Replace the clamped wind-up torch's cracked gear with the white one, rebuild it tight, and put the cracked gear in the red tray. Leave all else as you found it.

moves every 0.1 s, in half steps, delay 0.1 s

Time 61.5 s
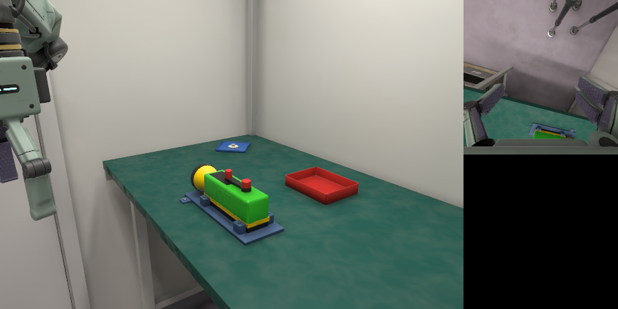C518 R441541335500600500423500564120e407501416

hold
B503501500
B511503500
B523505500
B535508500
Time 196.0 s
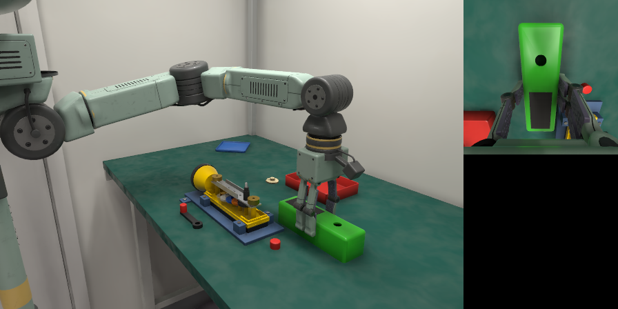C518 R541585402500600500416500446055e474525464

R473426514
R456422523
R439428535
R428438539
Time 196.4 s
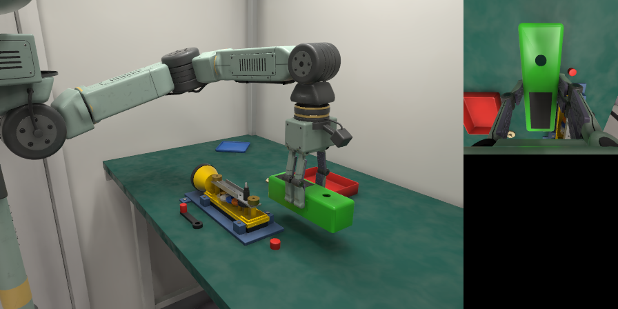C518 R534570406501600500416501446055e470517467

R419448543
R417456544
R413458547
R416464546
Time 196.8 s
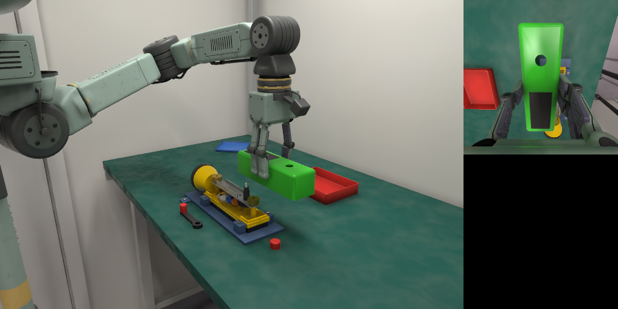C518 R517559415501600500416501446055e457511479

R419480543
R428498539
R450518525e462518533
R473532514
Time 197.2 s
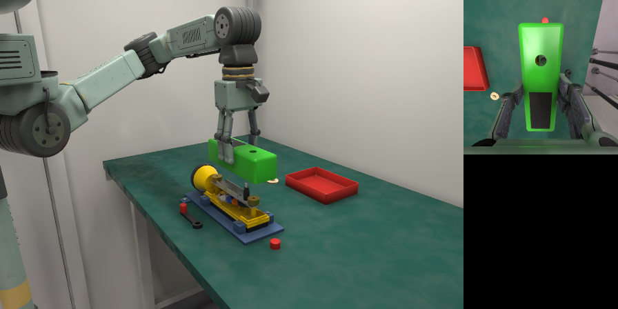C518 R501556424501600500416501446055e442509489

R491526505
hold
R500500500
hold
R500504500
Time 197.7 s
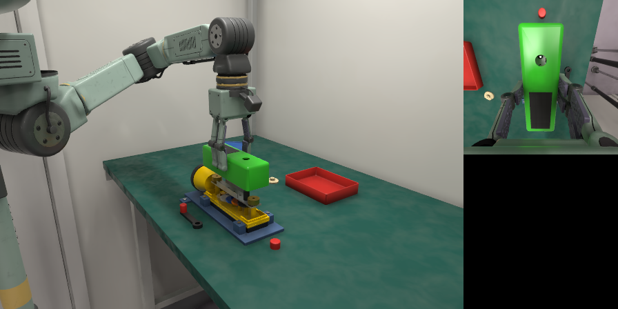C518 R499560425500600500416500446055e440512492

R500520500
R500540500
R502552501
R500556500
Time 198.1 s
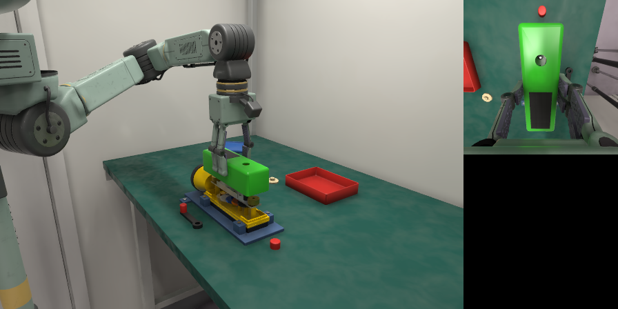C518 R499564425500600500416500446055e441513493

R500552500
R500544500
R500524500
hold
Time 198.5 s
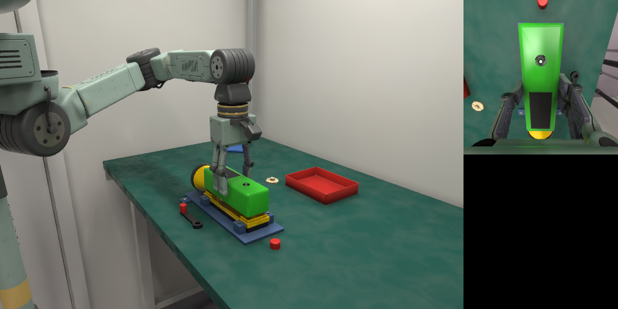C518 R499575425500600500416500446055e441518494

hold
R500500500
hold
R500502500
R500506500
R500508500
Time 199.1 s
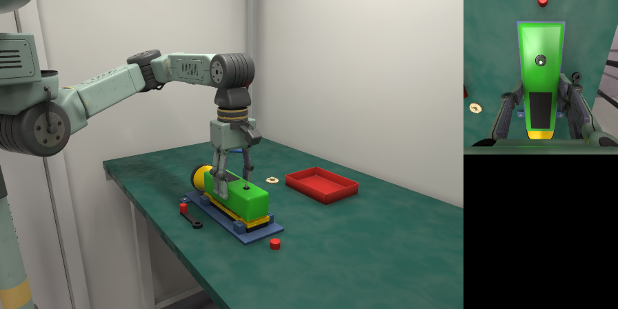C518 R499576425500600500416500446055e441519494

hold
hold
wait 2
R500504500
R500512500
